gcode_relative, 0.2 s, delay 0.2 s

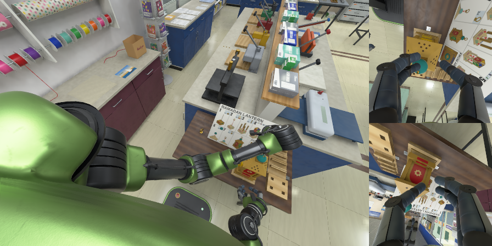R 300 -231 204, 63 6 -77, -42 86 -28, 17, tips 0 -18 146, 12 16 147, -12 17 147. L 505 -210 304, -1 -3 -100, 99 11 -2, 36, tips 0 27 145, 12 -27 146, -12 -27 146. Base. Camera 95 27 934, 50 24 -83, 43 -90 0

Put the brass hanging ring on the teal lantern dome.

T1 G91 G1 X0.0 Y0.0 Z0.0 A0.0 B0.0 C0.0 S17.5
T2 G91 G1 X15.4 Y39.1 Z-22.8 A-0.1 B0.9 C4.6 S33.9
T2 M100 (thumb) 0.0 7.7 2.1
T2 M100 (index) 0.0 -4.1 1.6
T2 M100 (middle) 0.0 -4.6 1.6
